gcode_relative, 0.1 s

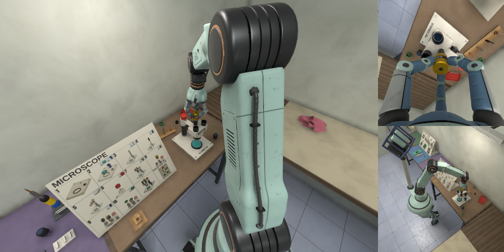R 397 -261 1066, 0 1 -100, 100 8 0, 28, tips 0 -22 146, 19 11 146, -19 11 146. Base. Camera 29 153 1543, 50 -49 -72, -70 -71 0

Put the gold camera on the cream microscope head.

G91 G1 X0.0 Y0.1 Z-1.8 A0.0 B0.0 C0.0 S13.6
